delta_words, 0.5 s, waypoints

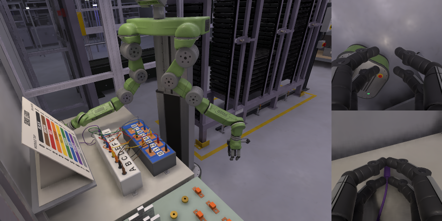R -793 739 1023, -88 42 -20, -22 0 98, 0, tips 19 -6 146, 18 5 146, -18 9 147, -18 -9 146. L 391 917 975, 1 100 0, -6 0 -100, 24, tips 18 20 146, 18 -20 147, -18 -20 147, -18 20 147. Base. Camera 1586, -3 49 87, 100 6 0

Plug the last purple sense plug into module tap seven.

R right 3 up 148 near 13 tipaway 2 ccw 8 tipright 6 open 1t500508496i500487493m500486493r500513494 L right 0 close 1i500500500m500500500r500500500 B500500500
